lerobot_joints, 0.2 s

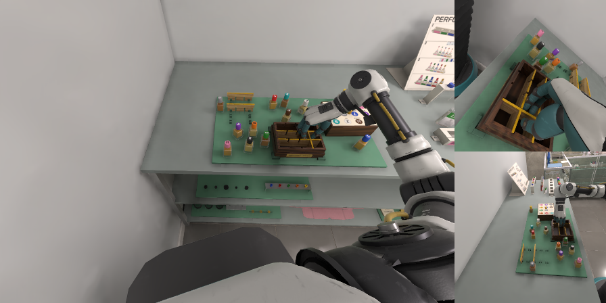R joints 16 59 92 93 -90 -63, 415 -433 54, -2 -1 -100, 33 94 -1, 12, tips 15 33 125, 24 60 126, 6 60 125, -10 40 62, -22 40 55. Torso joints 349. Base. Camera 79 -26 579, 55 -16 -82, -28 -96 1
{"j1.pos": 15.9, "j2.pos": 59.2, "j3.pos": 92.5, "j4.pos": 93.2, "j5.pos": -90.5, "j6.pos": -63.4, "grip.pos": 13, "thumb_x.pos": 14.8, "thumb_y.pos": 33.0, "thumb_z.pos": 124.7, "index_x.pos": 24.0, "index_y.pos": 60.3, "index_z.pos": 125.5, "middle_x.pos": 6.3, "middle_y.pos": 60.5, "middle_z.pos": 125.4, "ring_x.pos": -9.8, "ring_y.pos": 39.6, "ring_z.pos": 61.6, "little_x.pos": -21.8, "little_y.pos": 39.9, "little_z.pos": 55.3, "t1.pos": 348.9, "forward.pos": 0.0, "left.pos": 0.0, "turn_left.pos": 0.0}

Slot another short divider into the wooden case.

{"j1.pos": 16.1, "j2.pos": 60.8, "j3.pos": 93.6, "j4.pos": 94.7, "j5.pos": -90.3, "j6.pos": -61.7, "grip.pos": 13, "thumb_x.pos": 14.8, "thumb_y.pos": 33.2, "thumb_z.pos": 124.7, "index_x.pos": 24.0, "index_y.pos": 60.4, "index_z.pos": 125.5, "middle_x.pos": 6.3, "middle_y.pos": 60.2, "middle_z.pos": 125.3, "ring_x.pos": -10.3, "ring_y.pos": 39.7, "ring_z.pos": 63.1, "little_x.pos": -20.7, "little_y.pos": 38.9, "little_z.pos": 58.3, "t1.pos": 348.9, "forward.pos": 0.1, "left.pos": 0.1, "turn_left.pos": 0.0}
